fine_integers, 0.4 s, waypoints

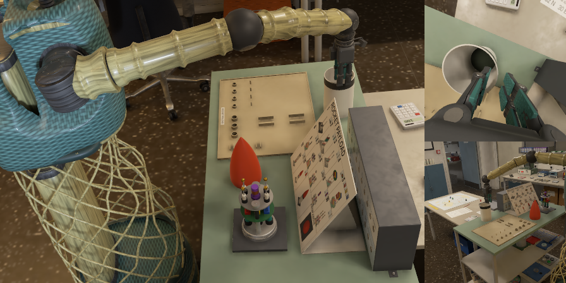R 967 18 191, -1 -1 -100, -11 -99 1, 30. Base. Camera 419 -1478 1349, 2 74 -67, 98 -14 -13
96744,1789,19051,31297,-1721,-103,2967,0,0,0

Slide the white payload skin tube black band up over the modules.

96701,1858,17305,31298,-1715,-63,2964,2,28,2
